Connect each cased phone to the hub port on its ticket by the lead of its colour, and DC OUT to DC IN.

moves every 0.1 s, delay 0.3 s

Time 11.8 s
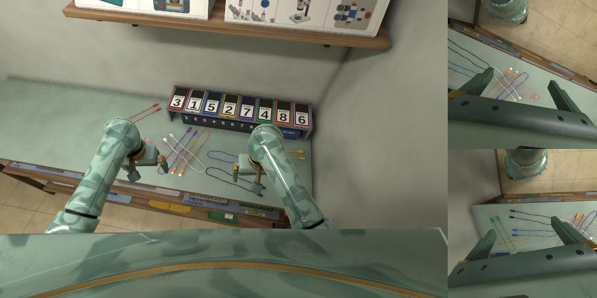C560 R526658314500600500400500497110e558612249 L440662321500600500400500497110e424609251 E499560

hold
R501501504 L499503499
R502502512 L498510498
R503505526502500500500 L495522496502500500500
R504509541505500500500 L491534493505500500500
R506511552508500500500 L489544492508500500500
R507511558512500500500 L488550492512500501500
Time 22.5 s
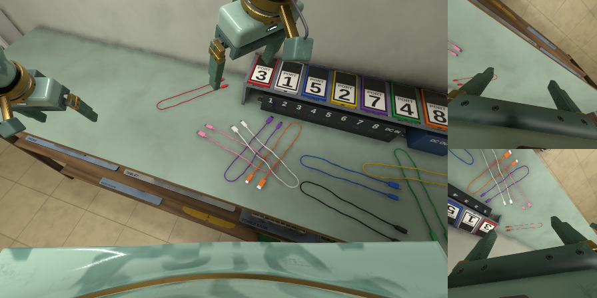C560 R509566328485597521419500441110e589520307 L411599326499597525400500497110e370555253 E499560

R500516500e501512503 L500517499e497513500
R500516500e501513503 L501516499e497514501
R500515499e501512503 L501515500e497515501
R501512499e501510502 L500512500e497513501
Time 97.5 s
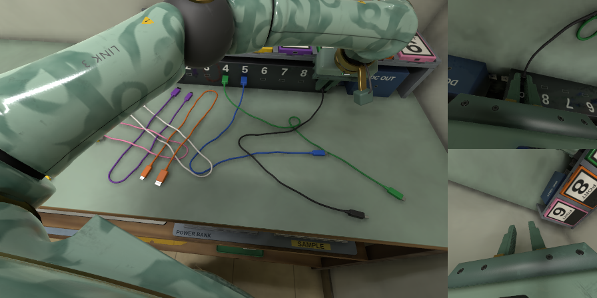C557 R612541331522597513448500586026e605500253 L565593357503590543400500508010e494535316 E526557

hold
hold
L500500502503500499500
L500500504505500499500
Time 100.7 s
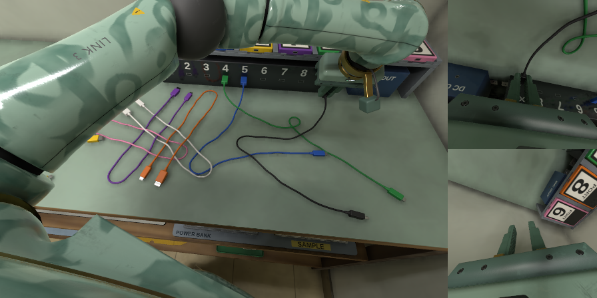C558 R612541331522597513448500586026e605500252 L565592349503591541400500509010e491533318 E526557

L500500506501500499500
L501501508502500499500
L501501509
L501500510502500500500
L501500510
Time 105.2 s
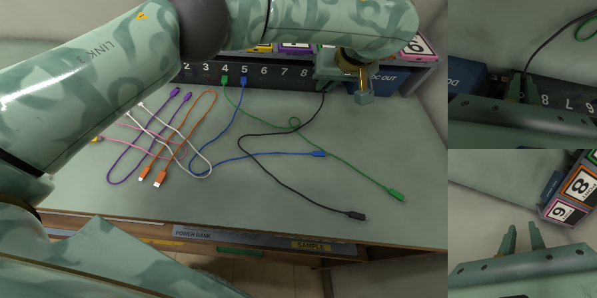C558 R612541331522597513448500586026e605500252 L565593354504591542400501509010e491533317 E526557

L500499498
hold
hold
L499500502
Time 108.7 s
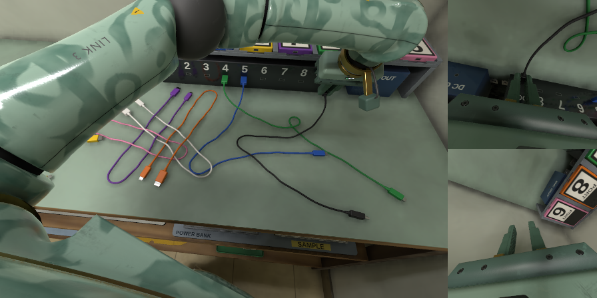C558 R612541331522597513448500586026e605500252 L565592350504591541400500509010e491533317 E526557

L499498493
L499497485
L498498474500499500500e499490500
L498501466501499500500
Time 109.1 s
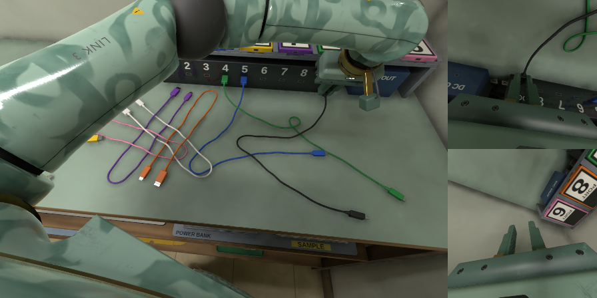C558 R612541331522597513448500586026e605500252 L565591349504591541400500509010e491532318 E526557

L499506469
L499511477
L499510487
L500507495
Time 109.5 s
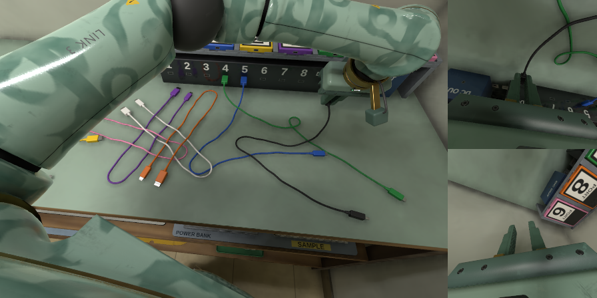C558 R612541331522597513448500586026e605500252 L564592338504591542400500508010e491529318 E526557

L500505498
L500504499
L500505500
L499507500
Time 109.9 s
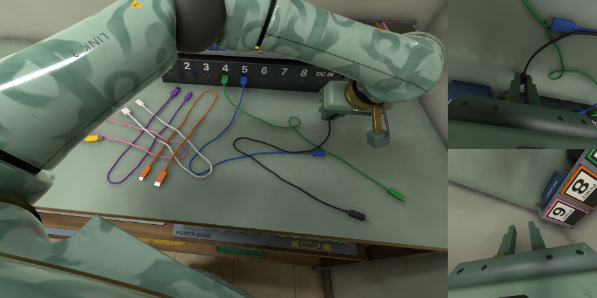C558 R612541331522597513448500586026e605500252 L564596333503591542400500508010e491531317 E526557

L499508499
L500507499
L500504500
L500501500501500500510
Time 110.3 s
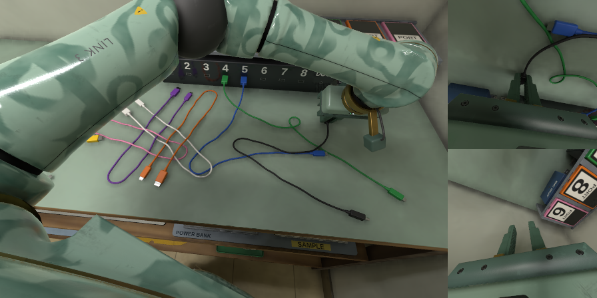C558 R612541331522597513448500586026e605500252 L564599333503591542400500508010e491533317 E526557

L500500500500500500506
hold
L500499500499499500500
L500498500499499500500
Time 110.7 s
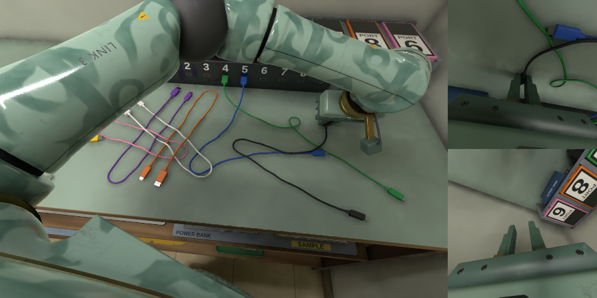C558 R612541331522597513448500586026e605500253 L564600333503591542400500508020e492534317 E526557

L500498500499500500500
hold
hold
hold
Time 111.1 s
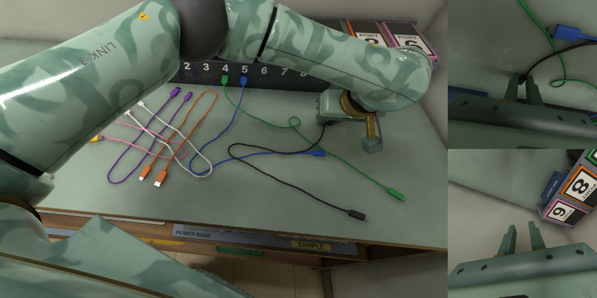C558 R612541331522597513448500586026e605500252 L564600333503591541400500508016e492533317 E526557

hold
hold
L499499500
hold
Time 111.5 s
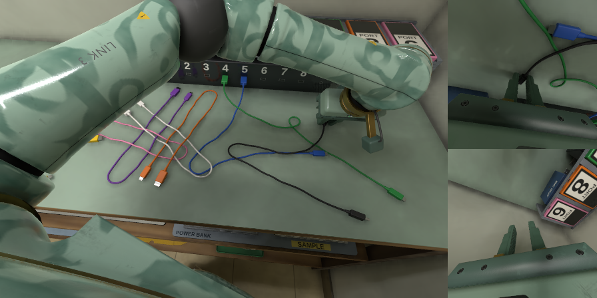C558 R612541331522597513448500586026e605500252 L564600333503591540400500508016e492533317 E526557

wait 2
L500498500
hold
L500501501
L499503501500500500492
L499502500500500500492
L499501500500500500495
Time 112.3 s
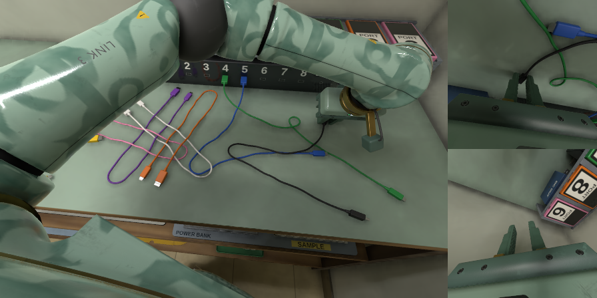C558 R612541331522597513448500586026e605500252 L564600334503591540400500508016e492533317 E526557

L500501500500500500495
L499501500500500500495
hold
hold
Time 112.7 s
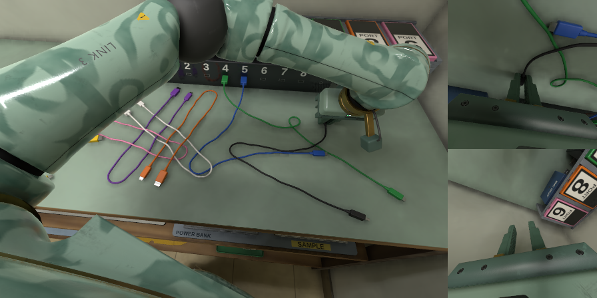C558 R612541331522597513448500586026e605500252 L564600334503591540400500508010e492534317 E526557

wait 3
L499496499
L499489498
L499478501499500500500
L500472506497500500500
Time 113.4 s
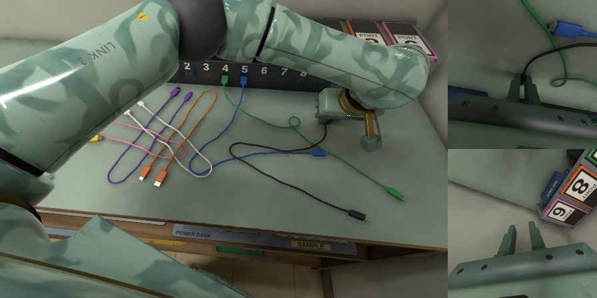C558 R612541331522597513448500586026e605500252 L564600334503591540400500508010e491533317 E526557

L500476517497501500500
L500485526497501500500
L501497528497500500500
L502506524
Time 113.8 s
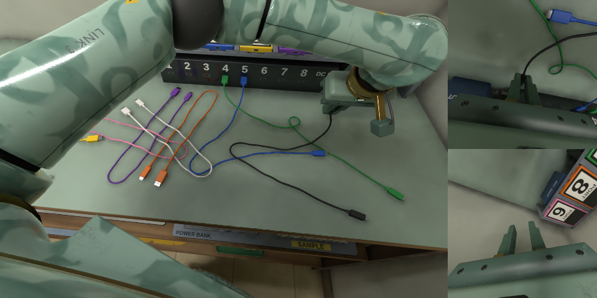C558 R612541331522597513448500586026e605500252 L564589339504593537400500509010e490529318 E526557

L501507515
L500504507
L500502503
hold
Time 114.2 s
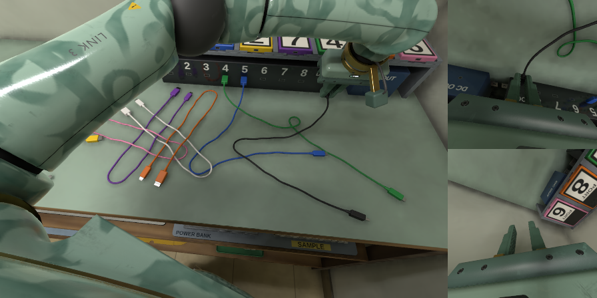C558 R612541331522597513448500586026e605500252 L564591348503594535400500508010e491532317 E526557

hold
hold
L500500502503500500500
L500501505505501500500
L501502507506501500500
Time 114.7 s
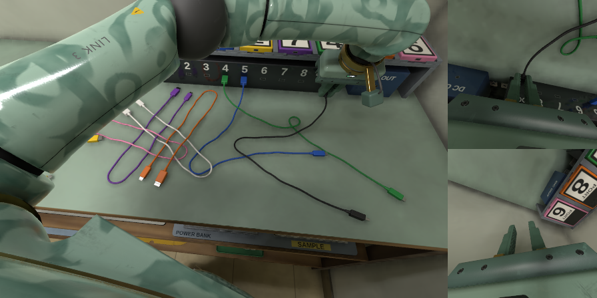C558 R612541331522597513448500586026e605500252 L565591349503594535400500509010e491533317 E526557

L500502508505500500500
L501501509504500499500
L501500511
L500500510502500500500
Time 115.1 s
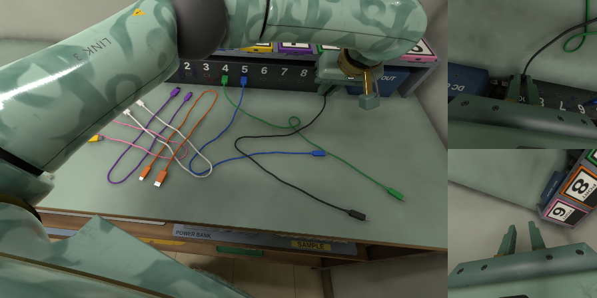C558 R612541331522597513448500586026e605500252 L565592352503591542400499509010e491533317 E526557

L501499510
L501499511504500499500
L501500511505500499500
L501499508503500499500
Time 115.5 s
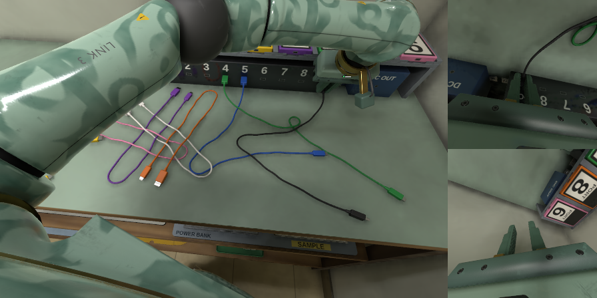C557 R612541331522597513448500586026e605500253 L565593355504590544400499509010e493535317 E526557

L501499507500500500500
L500498504498500500500
L500498501498500499500
L500499500
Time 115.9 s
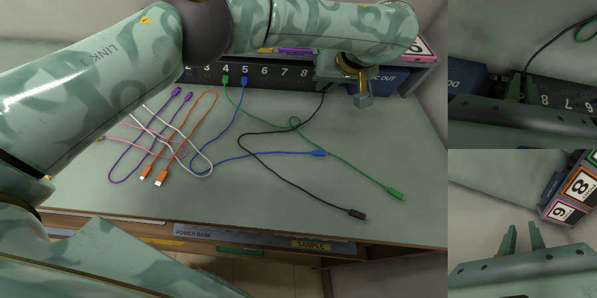C557 R612541331522597513448500586026e605500253 L566593356504589545400500509010e493535317 E526557

L500499500
hold
hold
L500499499
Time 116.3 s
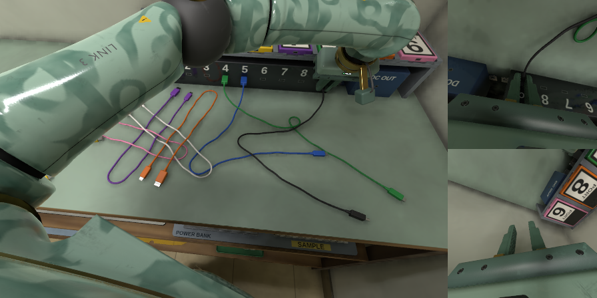C558 R612541331522597513448500586026e605500252 L565593356504591542400500509010e493535316 E526557

L500499498
L500499497
hold
hold
hold
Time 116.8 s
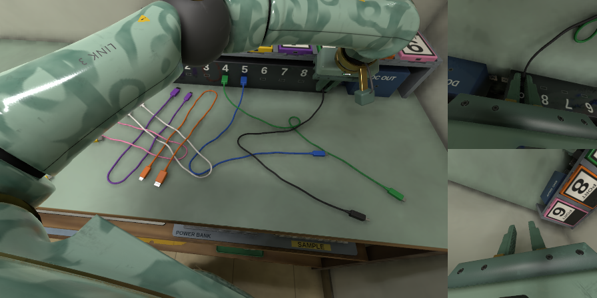C558 R612541331522597513448500586026e605500252 L565593355504590543400500509010e492534316 E526557

L500499497499500500511
hold
hold
L499499500
R497499498
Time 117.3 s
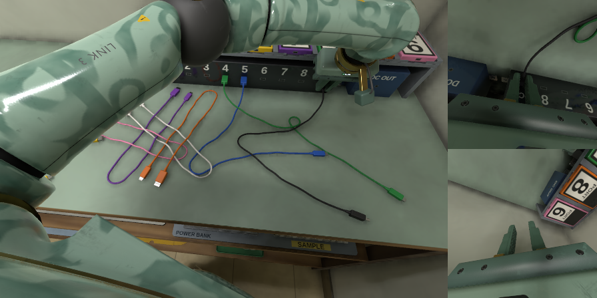C558 R612541331522597513448500586026e605500252 L565593355504591542400500509021e492535317 E526557

R491498495
R480497490
R468496484
R458494479
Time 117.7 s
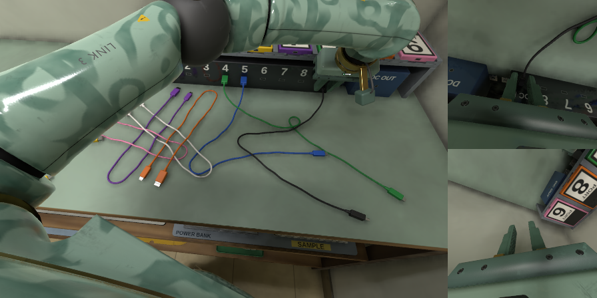C558 R611541330522597513448500586026e605500251 L565593355504591542400500509021e492534317 E526557

R452494476
R450494475500499500500
R449494475500497500500
R448494475499492501500 L499496498
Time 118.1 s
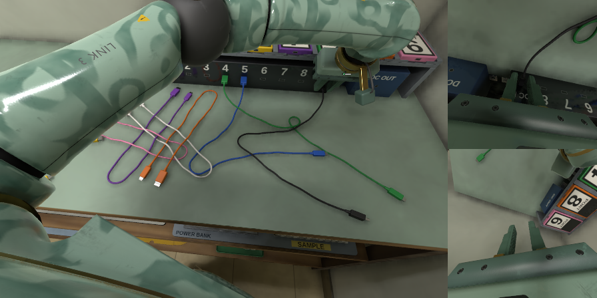C558 R597540323522596514448500586026e605493246 L565593355504591542400500509021e492534317 E526557

R448494475499486501500 L498490495
R448494475500480501500 L494480490499502500500
R447494475500475500500 L488469485498505501500e481476510
R449494477499474500500 L479462482496509501500
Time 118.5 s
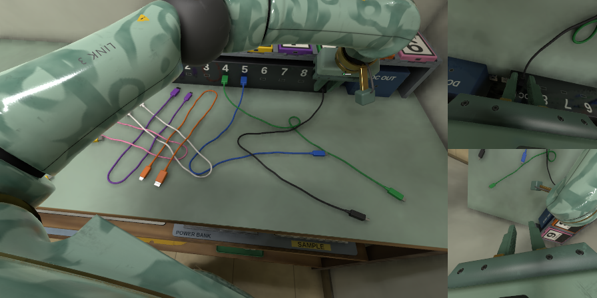C558 R575537312521596516441500581026e602486242 L565591355504591542400500509021e491533317 E526557

R454495479499475500500 L470461480493514502500
R463496483499481501500 L465465481491517503500
R476497489500489501500 L463471484491517503500
R488498494 L468479488493514503500
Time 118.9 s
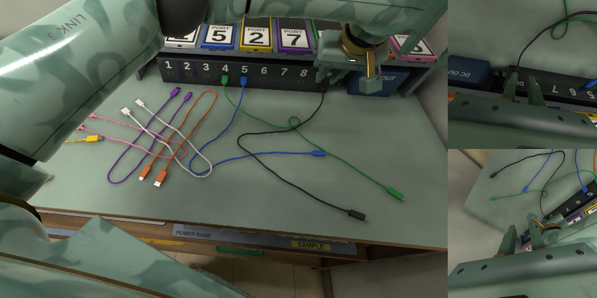C558 R551535300514596523414501551026e599483242 L556576347508593536403500523021e479523323 E526557

R495499498 L478487493495508502500
L489494496
L496497499499501501500
hold
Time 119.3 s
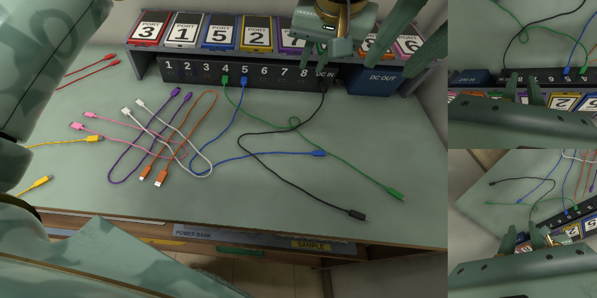C558 R544534297511596524409500542026e597482242 L544567342511596525409500541021e465518327 E526557

R500499499500499500500
L499500499
hold
hold
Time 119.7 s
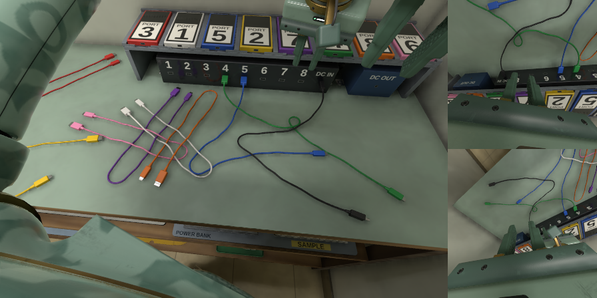C558 R544534297511597524409500542026e597482242 L542566341511597523409500542021e464517327 E526557

B500500504
B500500516
B499500533
B499500548
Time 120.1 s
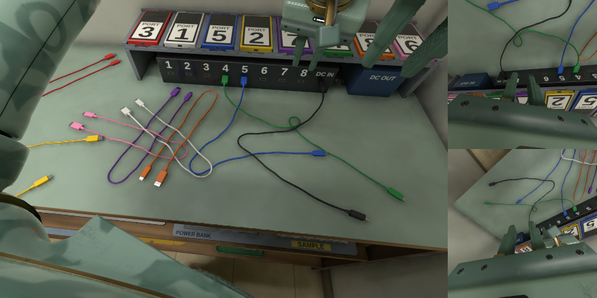C558 R544534297511597524409500542026e597482242 L542566341510597523409500542021e463517327 E526557

B499500558
B499500563
B499500563
B499500557
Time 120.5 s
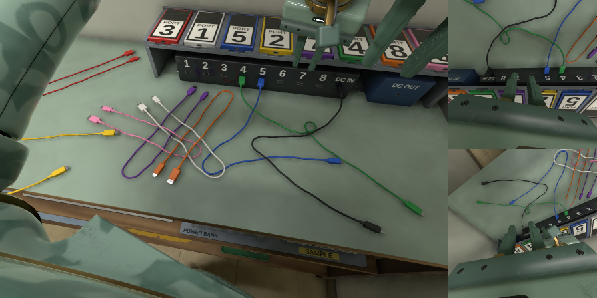C558 R544534297511597524409500542026e598482242 L542566341510597523409499542021e464517327 E526557

B499500547
B499500532
B499500515
hold
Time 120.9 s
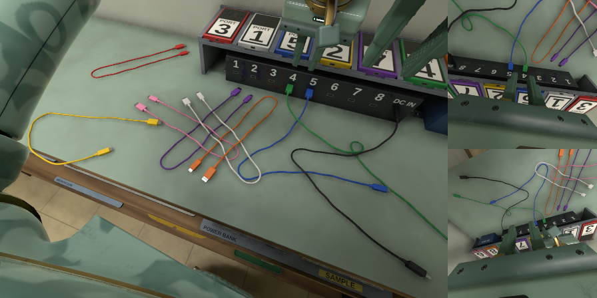C558 R544534297511597524409500542026e597482244 L542566341511597523409500542021e462517327 E526557

hold
hold
hold
hold
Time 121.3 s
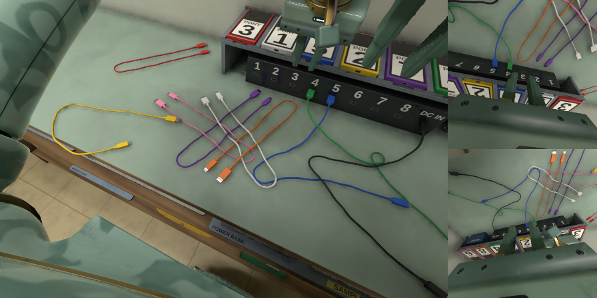C558 R544534297511597524409500542026e597482242 L542566341511597523409500542021e463517328 E526557

hold
E495498
E474493
E447485
E427479
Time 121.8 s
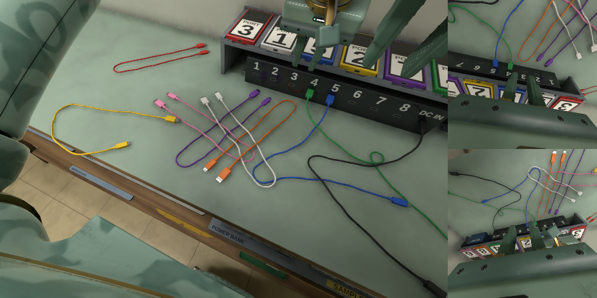C557 R544534297511597524409500541026e597482243 L542566341510597523409500542021e463517327 E525557

E429480
E451486
hold
hold
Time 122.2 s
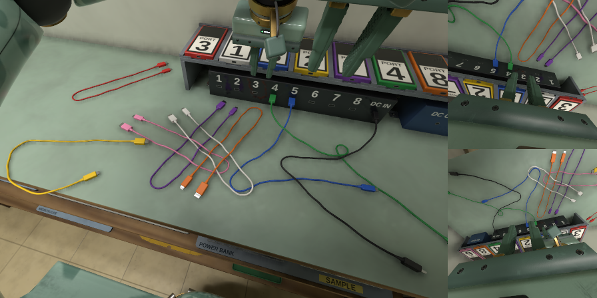C553 R523536305503597526401500513026e590484268 L509568346503597525401500514021e437519310 E509553

hold
hold
hold
hold
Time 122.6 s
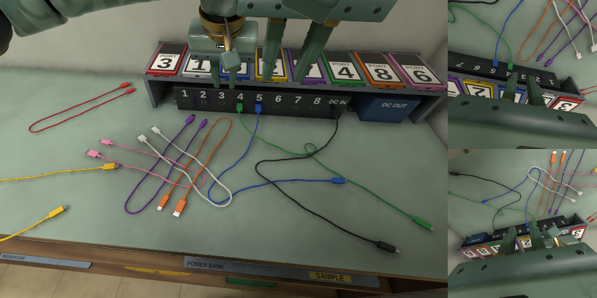C552 R519536305502597526400500508026e588484273 L502568346502597525400500509021e433519306 E506552

R495505499500499500500 L494498500
R490511499500498500500 L486496500
R482518498500491500500 L473493501
R476524497500483500500 L462490503
R476525498500475500500 L454488503
R479522498500469500500 L449487503
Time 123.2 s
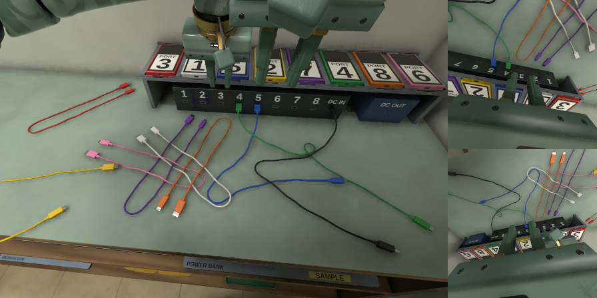C552 R516540305501597526400500504026e585486276 L498567347502597526400500509021e427519305 E506552

R482518497500466500500 L448486503
R484516497500465500500 L448486503500500500500
R486515497500464500500 L448486503
R487514497500464500500e499537517 L449486504
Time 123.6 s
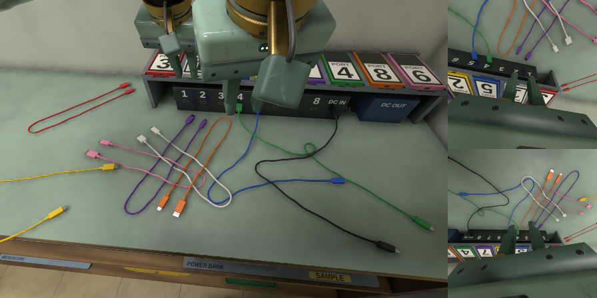C552 R506550304491597524407500464026e583498286 L477562348502597526400500509021e409518299 E506552

R488513496500465500500 L453487503
R488513496500465500500 L459489503
R489513496500465500500 L472493502
R490513496500465500500 L484496501
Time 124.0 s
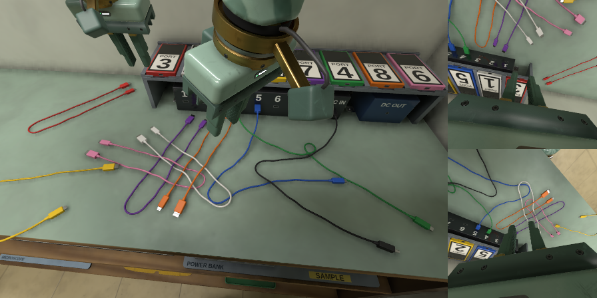C552 R499557303479597514445500416026e583513293 L452555350502597526400500509021e395519290 E506552

R490513496500464501500 L493498500
R490513496500464500500
R491514496501465500500e484528506 L501499499
R491514496501465500500e483527505
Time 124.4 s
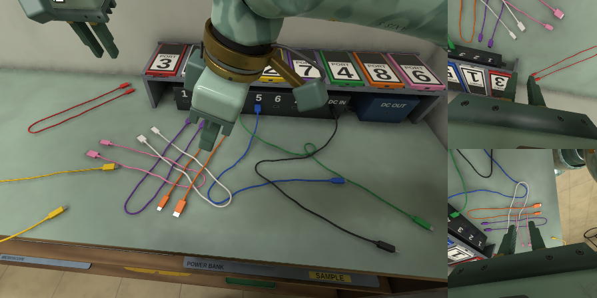C552 R495563301475597502490499401026e579526297 L443553350502597526400500509021e391519287 E506552

R491514495500465500500e481523503
R491515495500465500500
R491517495500465500500
R490519495501465500500
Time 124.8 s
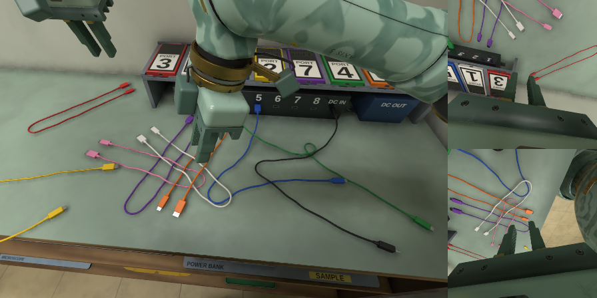C552 R491569299477597489543500410026e571538299 L443553350502597526400500509021e391519287 E506552

R489523495501468500500
R488528494500472500500
R489530493500481500500e481528495
R490528494501490500500
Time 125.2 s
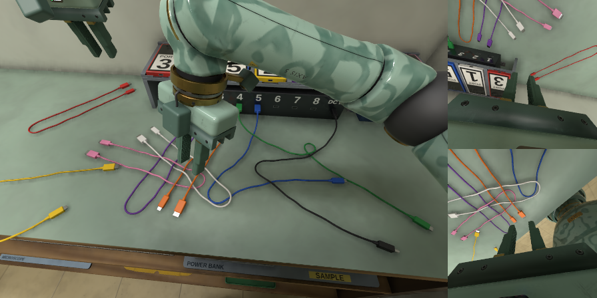C552 R486577297486597478583500445026e561546299 L443553350502597526400500509021e391519287 E506552

R494520495
R497511497
R499504498
R500501499500500500500
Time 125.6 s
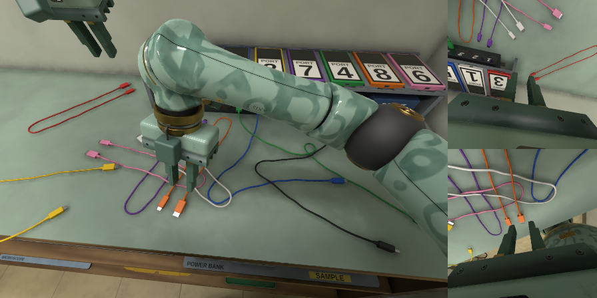C552 R482590295492597475594500467026e555556296 L443553350502597526400500509021e392519287 E506552

hold
hold
R499506497
R498514495
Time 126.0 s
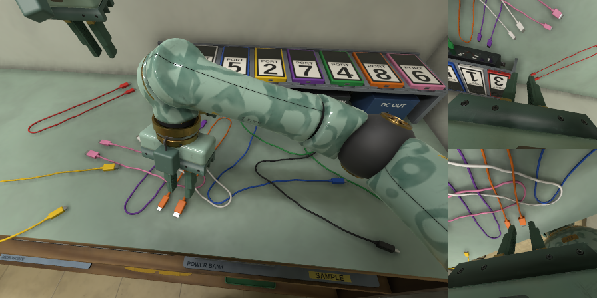C552 R481592294492597475594500467026e555557296 L443553350502597526400500509021e391519287 E506552

R497521494
R497524493
R498518494
R499510496
